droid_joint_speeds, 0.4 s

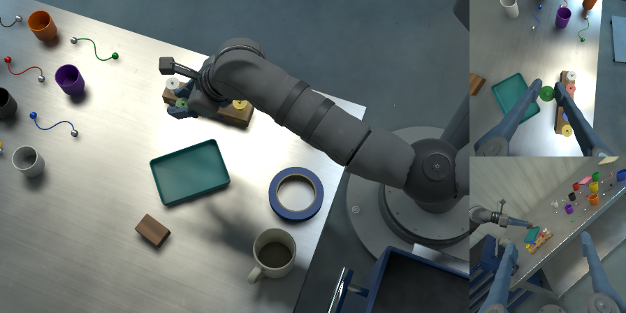R joints -13 38 77 117 -119 116 -47, 334 -562 1127, 87 36 -35, 22 -90 -37, 124. L joints 84 -14 -81 53 -132 74 -2, 641 -270 1000, 36 -41 -84, -75 -66 0, 24. Camera 745 282 2090, -12 -34 -93, -87 49 -7

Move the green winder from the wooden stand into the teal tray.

[0.00, 0.00, 0.00, 0.00, 0.00, 0.00, 0.00, 0.00, -0.20, 0.08, 0.08, -0.26, 0.07, -0.38, -0.23, 0.86]
